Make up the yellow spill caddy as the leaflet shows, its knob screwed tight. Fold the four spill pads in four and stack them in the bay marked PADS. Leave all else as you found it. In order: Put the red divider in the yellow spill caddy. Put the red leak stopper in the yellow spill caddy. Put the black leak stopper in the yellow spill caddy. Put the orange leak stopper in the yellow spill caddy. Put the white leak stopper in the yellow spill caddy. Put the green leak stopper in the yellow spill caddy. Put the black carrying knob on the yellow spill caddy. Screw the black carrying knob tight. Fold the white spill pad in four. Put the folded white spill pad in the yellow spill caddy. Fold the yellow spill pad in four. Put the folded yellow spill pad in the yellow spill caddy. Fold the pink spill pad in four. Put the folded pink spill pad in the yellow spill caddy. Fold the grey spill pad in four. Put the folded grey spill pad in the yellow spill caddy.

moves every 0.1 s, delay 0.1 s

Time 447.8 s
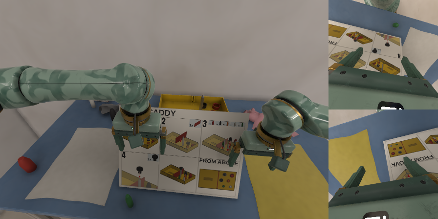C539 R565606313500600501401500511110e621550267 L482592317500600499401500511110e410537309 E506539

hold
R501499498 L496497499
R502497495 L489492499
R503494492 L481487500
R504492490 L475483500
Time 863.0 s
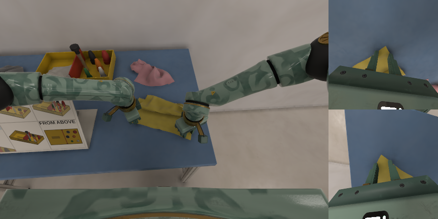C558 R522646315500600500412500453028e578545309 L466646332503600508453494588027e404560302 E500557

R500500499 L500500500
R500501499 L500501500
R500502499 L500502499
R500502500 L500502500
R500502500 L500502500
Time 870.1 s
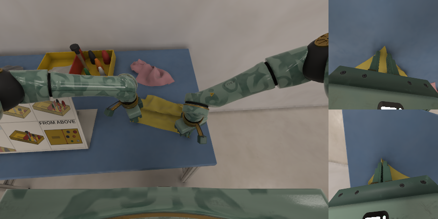C558 R522648316500600500412500453002e577546309 L466647334500600500457500590017e408561303 E500557

L499502500500500501494
hold
L499503500
hold
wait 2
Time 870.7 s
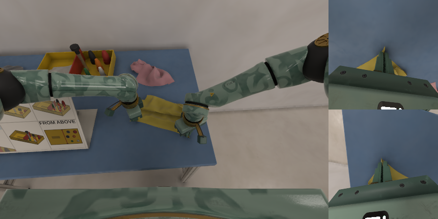C558 R522648316499600500412500453002e577546309 L466647334500600500457500590003e408561304 E500557

L499502500
hold
hold
hold
L499503500
hold
hold
L498502500
hold
hold
L499503500
hold
hold
hold
L498502500
hold
hold
L499503500
hold
hold
hold
L498502500
hold
hold
L499503500
hold
hold
hold
L498502500
hold
hold
L499503500
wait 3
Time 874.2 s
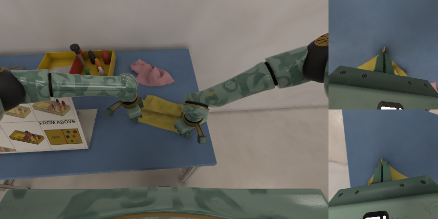C558 R522648316499600500412500453002e577546309 L466647334500600500457500590003e408561303 E500557

L498502500
hold
hold
L498503500
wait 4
L498502500
hold
L499503500
hold
hold
R501493500500502500500 L499494500501500500500
R500484500500503500500 L499485499
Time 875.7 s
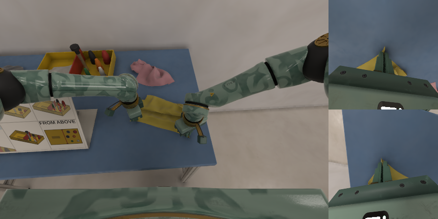C558 R522647315500600500412500453002e577546309 L466647333500600500457500590003e408561303 E500557

R499477501500503500500 L499477498501500500500
R499475501500504501500 L499475497501501500500
R499474501500505501500 L500473497
R499473502500504501500 L500472497501500499500
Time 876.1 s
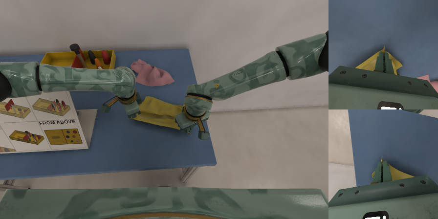C558 R522637316498600501409499458002e580540309 L466637333500600502458498591003e405556304 E500557

R499471502500504501500 L499471496
R499469502500504501500 L499469494501500499500
R499468502500504501500 L498468493502499499500
R499467501501504502500 L498467492502499499500
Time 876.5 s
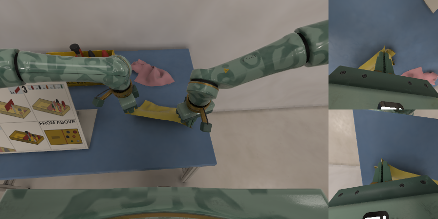C558 R521624317497600501407497464002e583532307 L466624330502600504457497590003e401548303 E500557

R499467501501504502500 L498467491501498499500
R499467502501503502500 L499466490501498499500
R499467501500503502500 L499466489501498499500
R498466500500503502500 L498465489501498499500
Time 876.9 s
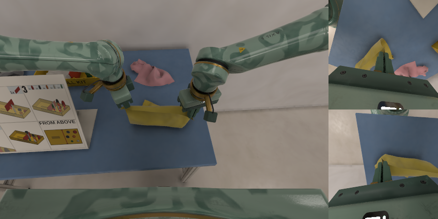C558 R521610318494600503405495469002e587523305 L465609326503600507455495589003e396539301 E500557

R499466500501503501500 L498465490501498499500
R499466499501502501500 L498466490501498499500
R498466499500502502500 L499466489501498499500
R499467498 L499467488501498500500
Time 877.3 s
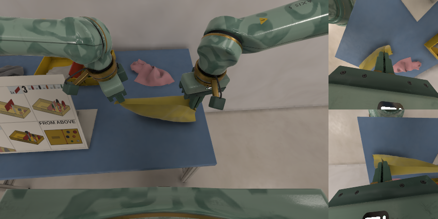C558 R520595318491599505404493473002e591515301 L463594322505599509452494587003e392530299 E500557

R499468496500502501500 L500468488501498500500
R499469495500502501500 L500468488501498500500
R499470495500501501500 L499469488501498500500
R499471495500501501500 L499471487501499500500
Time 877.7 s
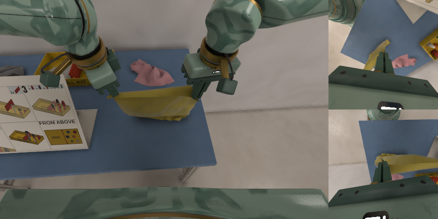C558 R519580316489599505404491475002e593508297 L463580316505599512449492586003e390520296 E500557

R499472495500501501500 L500472487501499500500
R499474494500501501500 L500473488501498500500
R499476494500501501500 L500475488
R500477494 L500477488500498500500
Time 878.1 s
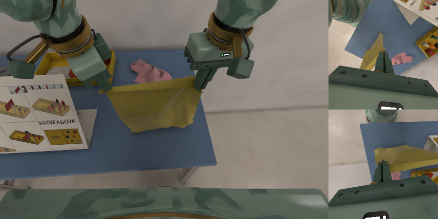C558 R519569314488599506403489476002e595502294 L463568311505599514447491584003e389511292 E500557

R500479495500500501500 L500479489
R499482495 L500482491500499500500
R499490497 L500489495
hold
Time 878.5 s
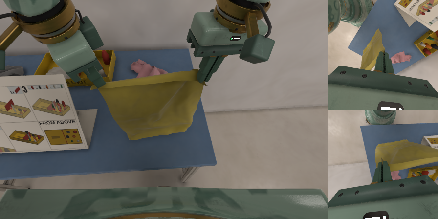C558 R519560312486599506404488476002e596499291 L463560307505599515446490583003e388505288 E500557

R500500500
hold
L500500499
hold
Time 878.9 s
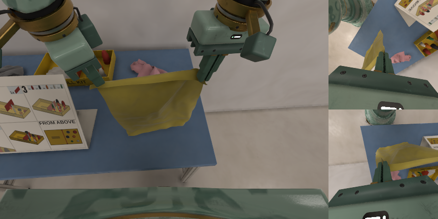C558 R519560311486599505404488476002e596498291 L463560307504599514446490583003e388504288 E500557

hold
hold
hold
hold
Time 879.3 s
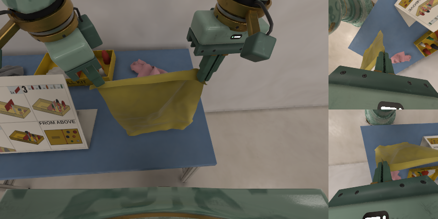C558 R519560311486599505404488476002e596498291 L463560307504599514446490583003e388504288 E500557

hold
hold
hold
hold
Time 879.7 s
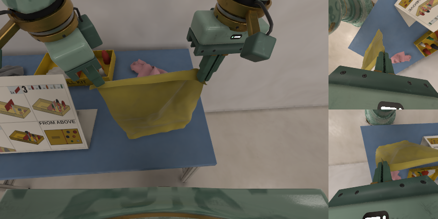C558 R519560312486599505404488476002e596498291 L463560307504599514446490583003e388504288 E500557

hold
hold
hold
hold
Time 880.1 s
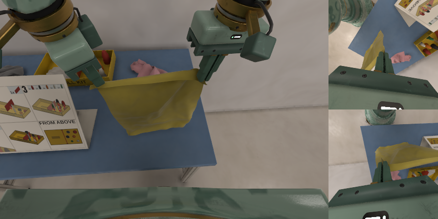C558 R519560311486599505404488476002e596498291 L463560307504599514446490583003e388504288 E500557

hold
hold
hold
hold
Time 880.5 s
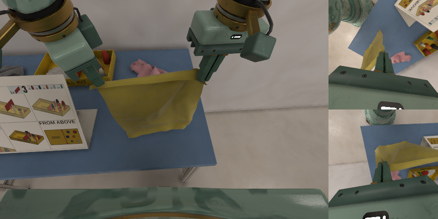C558 R519560311486599505404488476002e596498291 L463560307504599514446490583003e388504288 E500557

hold
hold
hold
hold
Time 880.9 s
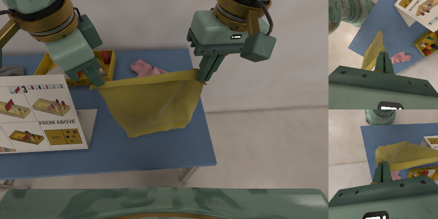C558 R519560311486599505404488476002e596498291 L463560307504599514446490583003e388504288 E500557

hold
hold
hold
hold
hold
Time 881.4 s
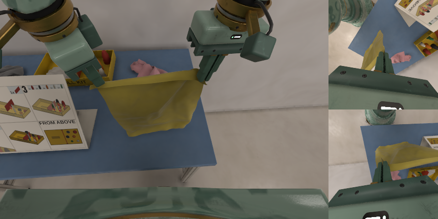C558 R519560311486599505404488476002e596498291 L463560307504599514446490583003e388504288 E500557

hold
hold
R500506500 L500506499
R500512500 L501513500
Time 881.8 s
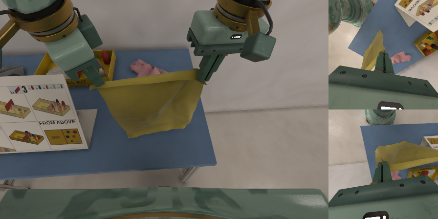C558 R519560311486599505404488476002e596498291 L463560307504599514446490583003e388504288 E500557

R499516501 L501516500500499500500
R500516501 L501516501
R500515501 L500515501
R500513503 L500513502
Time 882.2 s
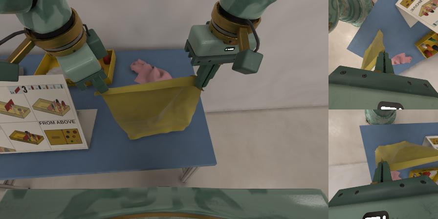C558 R519567312486599505404488476002e596501293 L463566307504599514445490583003e388507290 E500557

R499512508 L499512507
R499511513 L499511513501500500500
R499510518 L498510518
R499509522500500501500 L498510522501500500500
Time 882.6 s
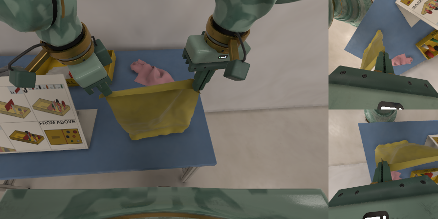C558 R518572316487599505404488476002e595504295 L463572310504599515445490583003e389511292 E500557

R498510523 L498510523
R498511522 L498511522502500501500
R498511521 L498511521
R499511520501501500500 L498511520
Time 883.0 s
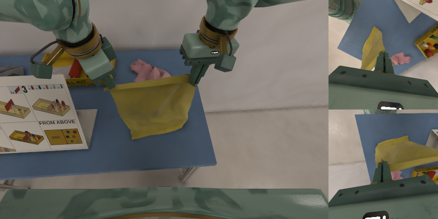C558 R518577325486599505404487476002e592508298 L462576320504599516445489583003e389516294 E500557

R499511520 L499512520
R499512520500501500500 L499512520501500500500
R499513520500501500500 L498513519502500500500
R498514519501502501500 L498513519
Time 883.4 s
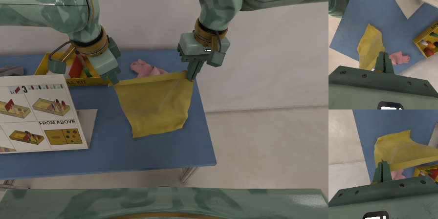C558 R517582335486599505403488477002e589512301 L462582329504599516445488583003e391521297 E500557

R498514518 L498514518502500500500
R499514518500501500500 L499515517
R499515517500501500500 L499515517502500500500
R499515517 L498515517502500500500
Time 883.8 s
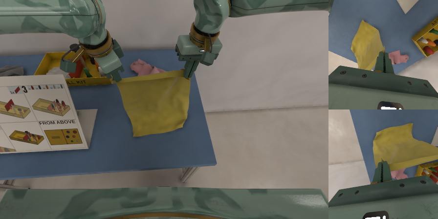C558 R517588343486599505403487479002e585517304 L461588338504598518445487583003e393526299 E500557

R499515516 L498515515502500500500
R499515515 L499515514
R499515513501501500500 L499515514502500500500
R499515513 L499515513
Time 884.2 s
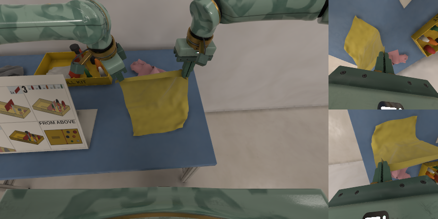C558 R516596350486599505403487480002e581522307 L461595345504598520445485582003e395531301 E500557

R499514512 L499514511502500500500
R500514511 L499514511
R500513510 L499514510
R499513509 L499512509502500501500
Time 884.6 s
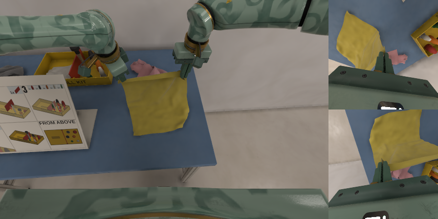C558 R516602356486599506403487480002e578527309 L461602351504597522445483582003e397536302 E500557

R499512508 L499512507
R500511506 L499510506
R500506504 L499506503
hold
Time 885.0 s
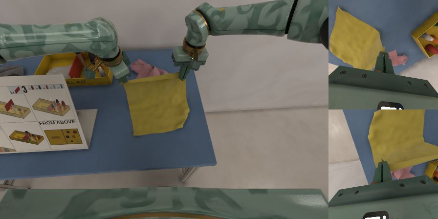C558 R516608359486599506403487480002e575531310 L460607354503597524445482582003e398539303 E500557

hold
hold
hold
R503504499500499500500 L503504499500499500500
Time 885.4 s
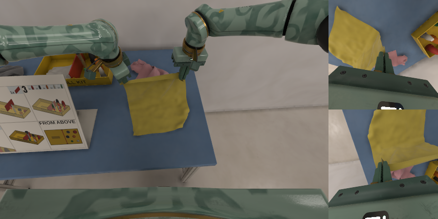C558 R516608360486599506403487480002e575531310 L460608355503597524445482582003e398540303 E500557

R506509498499498499500 L506509497499498499500
R507511496499497499500 L508511495498497499500
R506510495499496499500 L507510493497497499500
R507508492500496499500 L507509490497496499500
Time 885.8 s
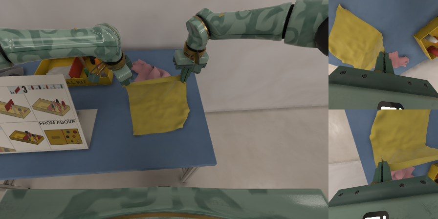C558 R518611359487599505403488477002e575533310 L462611354504597523443483580003e400541304 E500557

R507507490500495498500 L507507487497496499500
R507505486500494498500 L507505484497496500500
R507505483500493498500 L507505481497496500500
R507505482500493498500 L507505480497496500500
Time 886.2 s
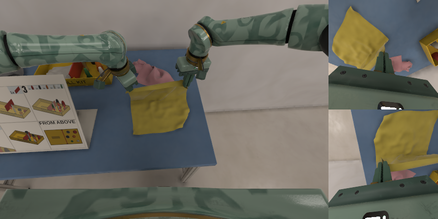C558 R521615355489599504405490470002e578533309 L465615348503598518438488577003e402542304 E500557

R506506482499493498500 L506506480496495500500
R506508483499493498500e505496498 L506508480496495500500
R506510484499493498500 L506510481496495500500
R505510484498494498500 L506511481496496500500
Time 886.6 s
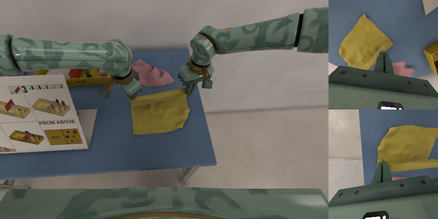C558 R523618347491600502409493460002e581532308 L468618340502599513433491573002e402543305 E500557

R505512483498494498500 L505512482496496500500
R505513484499494498500 L504513483496496500500
R505514485500494498500 L504514484496496500500
R503514486500493498500 L503515485497497500500
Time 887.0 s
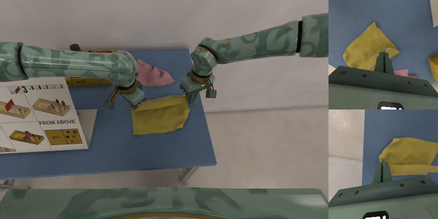C558 R526624341494600499413495452002e583533308 L470623332501600508428495569002e404546305 E500557

R503515486500493498500 L503515487497497500500
R503515487500493498500 L502515489497498500500
R502515489500494499500 L502515489498498500500
R502515491501495499500 L502515490499498500500
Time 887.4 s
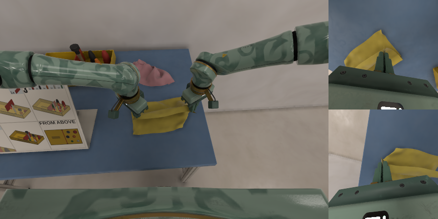C558 R527630335498600499418497443002e583536308 L471630327500600503425498566002e405550305 E500557

R502515492501496499500 L501515491499498500500
R501514493500496499500 L501514493499498500500
R501513494500497499500 L501513494
R501512494500498499500 L501512495500499500500
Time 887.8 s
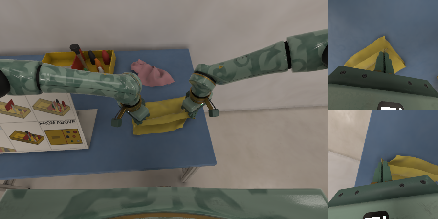C558 R528637331499600500422499437002e582539308 L471637323500600501423499564002e407554305 E500557

R501511495500498500500 L500511495500499500500
R501506498 L500507497500499500500
hold
hold
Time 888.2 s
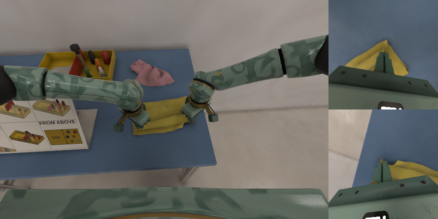C558 R528642330500600499424499435002e581542308 L472641321500600501422500563002e407557304 E500557

R500500499
hold
R500501498 L500501499
R500503498 L500502499
R500505497 L499504499
R500506496 L499506499
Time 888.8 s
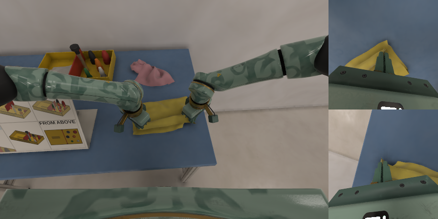C558 R528643329500600499424499435002e581543308 L472642321500600501422500562002e407557304 E500557

R500506495 L499506498
R500506495 L499505498
R500505496 L499504499
R500504497 L500504500
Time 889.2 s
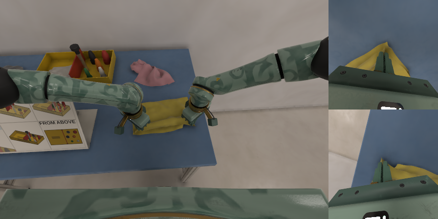C558 R528645328500600499424499435002e581544308 L471644321500600501422500562002e407559304 E500557

hold
hold
hold
R500499500500500500520 L500499499500500500520
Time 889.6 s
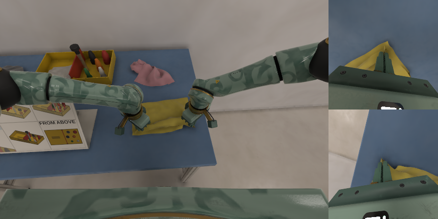C558 R528647327500600499424499435002e581545308 L471646321500600501422500562002e408560303 E500557

hold
hold
hold
L499500500
hold
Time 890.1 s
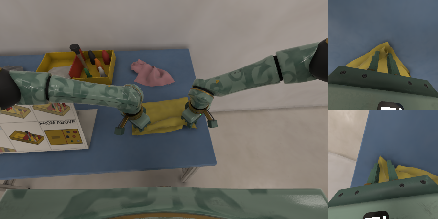C558 R528646327500600499424499435022e581545308 L471645321500600501422500562022e408559303 E500557

R500501500 L500501500
hold
L501501499
R500500499
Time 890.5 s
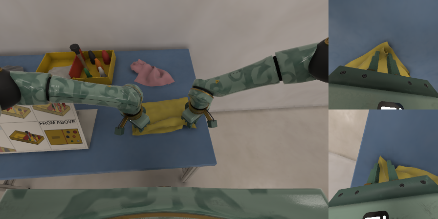C558 R528647327500600499424499435022e581545308 L471646321500600501422500562022e408560303 E500557

hold
hold
hold
R500494500 L500494500
R500488500 L500488500
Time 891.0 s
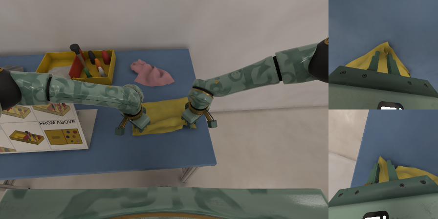C558 R528647327500600499424499435022e580546308 L471646321500600501422500562022e408560303 E500557

R500482499 L500482500
R499480499 L500480499
R500486500 L500486499
hold
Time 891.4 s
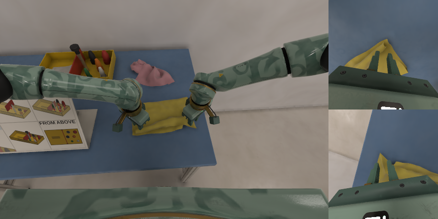C558 R528640327499600500424499435022e582541308 L471639321500600501422500563022e406556304 E500557

hold
hold
L500500500 B500500501
B504502510
B509504525
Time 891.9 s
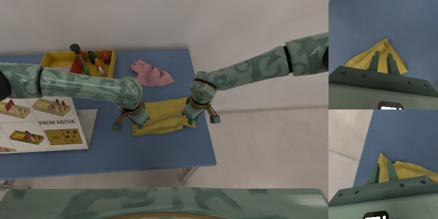C558 R528639327500600499424499435022e582540308 L471638321500600501422500563022e406555304 E500557

R498500501 B514506538
B515507541
B512505534
B507503520
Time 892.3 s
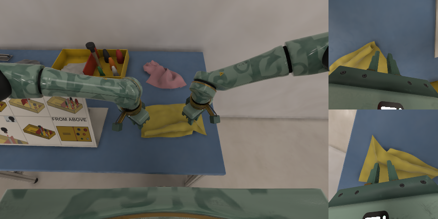C558 R528639327500600499424499435022e583540307 L471638320500600500422500562022e406555304 E500557

hold
hold
hold
hold
